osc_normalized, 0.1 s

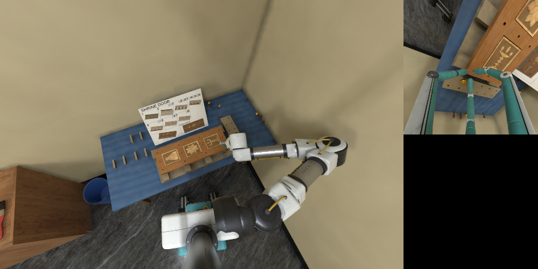R 428 -239 114, 29 -2 -96, 93 23 27, 20, tips 0 -16 199, 14 8 199, -14 8 199. Base. Camera 39 -17 1156, 43 -5 -90, -13 -99 0

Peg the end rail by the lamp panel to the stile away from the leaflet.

[0.006, -0.142, -0.006, -0.022, 0.017, 0.038, 0.77, 0.000, 0.000, 0.000, 0.000, 0.000, 0.000, 0.000, 0.000, 0.000, 0.000, 0.000, 0.000]
